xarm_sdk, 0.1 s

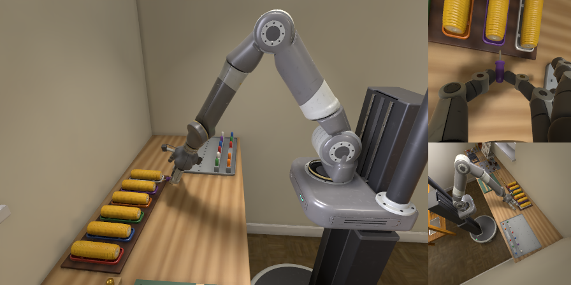R 620 -152 89, 46 -19 -87, 1 -98 21, 11, tips 0 -18 176, 30 96 176, 0 16 178, -30 108 170. Base. Camera 413 692 660, 4 -90 -43, -100 -4 1
arm.set_servo_cartesian([620.2, -151.6, 88.6, 166.1, -26.5, 6.8])
arm.set_gripper_position(63)
arm.move_thumb(0.0, -18.2, 175.6)
arm.move_index(30.3, 96.4, 175.9)
arm.move_middle(0.0, 16.3, 178.1)
arm.move_ring(-30.3, 108.0, 170.3)
base.move(0.0, 0.0, 0.0)

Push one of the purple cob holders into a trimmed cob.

arm.set_servo_cartesian([635.5, -141.8, 63.8, 166.9, -31.6, 4.9])
arm.set_gripper_position(0)
arm.move_thumb(0.0, -9.1, 172.5)
arm.move_index(30.3, 96.0, 176.1)
arm.move_middle(0.0, 1.8, 172.7)
arm.move_ring(-30.3, 108.2, 170.3)
